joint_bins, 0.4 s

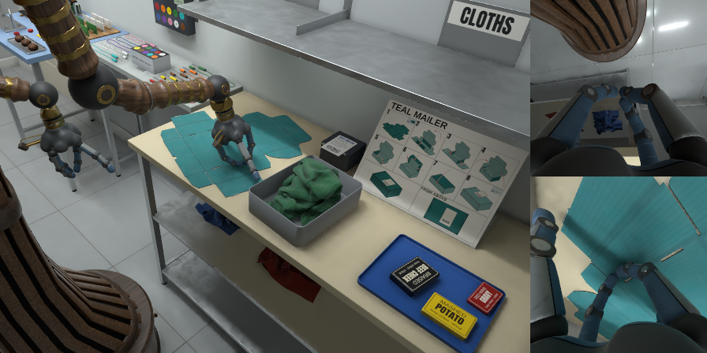R joints -19 11 17 66 -18 -68 -63, 637 -250 879, 17 -22 -96, 34 93 -15, 195, tips 0 -132 168, 8 -1 175, -5 142 159, -15 0 179. L joints -17 -35 -7 101 -1 -63 -33, 214 129 850, 5 -7 -100, -57 82 -9, 135, tips 0 15 179, 15 0 179, 0 -140 161, -15 0 179. Torso joints 745. Base. Camera -184 -1101 1733, 59 53 -61, 69 -72 4

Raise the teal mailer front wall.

121 111 121 151 141 109 106 255 128 128 128 134 131 131 133 125 129 128 128 128 128 133 127 111 128 139 129 177 128 128 128 128 128 128 128 128 128 128 128 128 128 128 128 128
